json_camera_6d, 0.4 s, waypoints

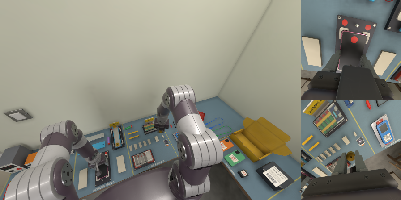R 76 228 801, 0 73 69, 100 5 -6, 26. L -337 456 756, -1 72 69, 94 -23 26, 64. Base. Camera 884, 0 -72 -69
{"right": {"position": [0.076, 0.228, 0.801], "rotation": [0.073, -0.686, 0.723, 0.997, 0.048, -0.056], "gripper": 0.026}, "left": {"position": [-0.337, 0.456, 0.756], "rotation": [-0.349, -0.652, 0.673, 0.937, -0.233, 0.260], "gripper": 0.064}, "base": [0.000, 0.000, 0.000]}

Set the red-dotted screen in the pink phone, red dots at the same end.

{"right": {"position": [0.075, 0.227, 0.801], "rotation": [0.073, -0.687, 0.723, 0.997, 0.047, -0.056], "gripper": 0.021}, "left": {"position": [-0.338, 0.456, 0.757], "rotation": [-0.348, -0.651, 0.674, 0.937, -0.232, 0.260], "gripper": 0.079}, "base": [0.000, 0.000, 0.000]}
